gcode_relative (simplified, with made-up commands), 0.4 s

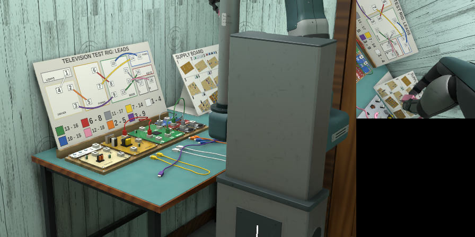R 367 496 504, 45 0 -89, -1 100 0, 2, tips 16 35 125, 15 59 127, 6 45 63. Base. Camera -1175 -564 698, 74 60 -31, 63 -77 0

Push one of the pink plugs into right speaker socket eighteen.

G91 G1 X-95.9 Y14.4 Z-5.0 A-0.2 B8.6 C-0.2 S0.0
M100 (thumb) -0.7 3.4 -1.0
M100 (index) 1.6 -3.7 -1.7
